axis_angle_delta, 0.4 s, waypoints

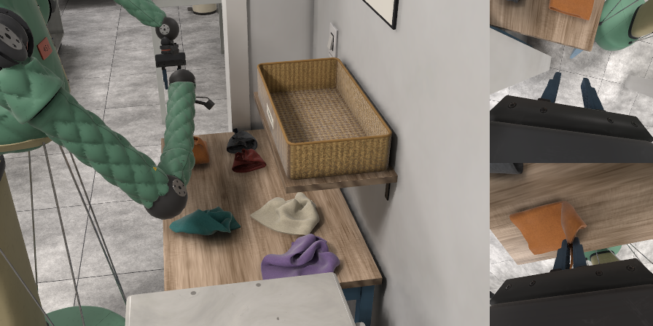R 493 252 886, 0 -2 -100, 1 -100 2, 8. L 458 574 949, 1 -31 -95, -100 -1 -1, 40. Base. Camera 495 -1550 1871, 9 85 -52, 99 -12 -3

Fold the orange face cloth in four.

right position: 0.0 3.6 -0.3; rotation: -1.00 0.01 0.00 6.7; gripper: 0.5
left position: -0.4 2.8 0.4; rotation: -0.99 0.13 0.02 2.5
base: 0.0 0.0 0.0
